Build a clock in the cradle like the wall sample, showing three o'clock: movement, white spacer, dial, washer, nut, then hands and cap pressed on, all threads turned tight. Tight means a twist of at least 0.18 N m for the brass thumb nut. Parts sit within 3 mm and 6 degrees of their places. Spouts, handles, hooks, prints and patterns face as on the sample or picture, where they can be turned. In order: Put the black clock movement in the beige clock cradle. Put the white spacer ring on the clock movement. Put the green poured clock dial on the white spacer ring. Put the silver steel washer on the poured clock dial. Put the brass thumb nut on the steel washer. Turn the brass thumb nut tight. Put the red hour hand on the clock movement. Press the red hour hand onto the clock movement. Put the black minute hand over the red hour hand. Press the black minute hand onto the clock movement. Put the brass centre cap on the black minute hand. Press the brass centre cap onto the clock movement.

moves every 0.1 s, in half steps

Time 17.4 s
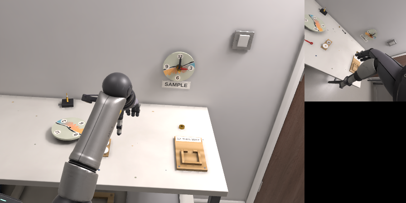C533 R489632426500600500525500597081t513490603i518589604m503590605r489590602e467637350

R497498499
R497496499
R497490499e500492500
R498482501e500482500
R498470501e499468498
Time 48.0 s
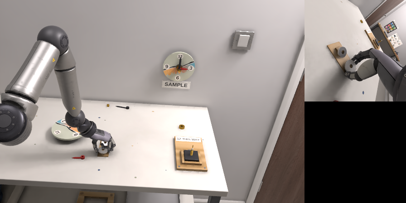C533 R464702471500600500597500524033t513514605i520561606m505560606r492534555e431585460

Rt500507499i500498499m500499499r500500499
Rt501513498i500497499m500498499r500500497
Rt501513498i499495499m500496499
Rt501512498i499493499m500494499
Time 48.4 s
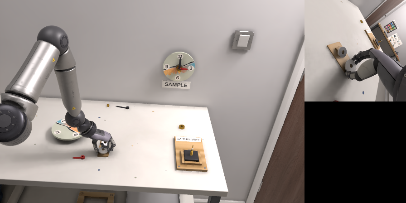C533 R464702471500600500597500524032t513517604i520561606m505560605r492534553e431585460

Ri499492498m500493498r500500498
Rm500494498r500500498
Rt501512498r500500498
hold
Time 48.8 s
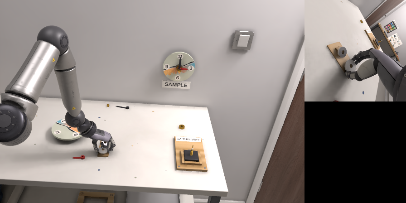C533 R464702471500600500597500524031t513516604i520560605m505559605r492534551e431585460

Ri499493499r500500498
hold
R497496500
R497486500r500501498
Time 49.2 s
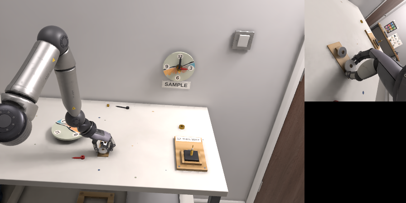C533 R464702472500600500597500524031t513516605i520561605m505559605r492534549e431585460

R500470500
R504442499
R517418498
R548410495r500501499
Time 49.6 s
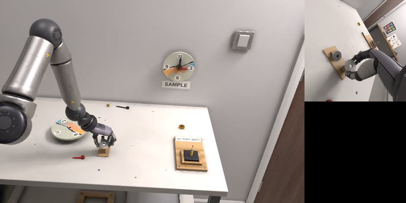C533 R466693472500600500597500524031t513516605i520561605m505559605r492535547e427579457

R582418493
R613436494
R632452493
R639466492
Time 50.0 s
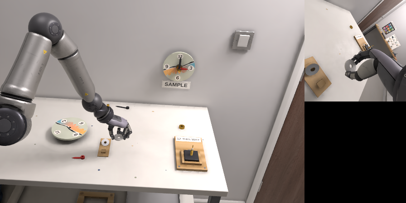C533 R483683471499600500597501524031t513516605i520561605m505559605r492536546e430573450

R643472490
R645478489
R645480489
R645484489
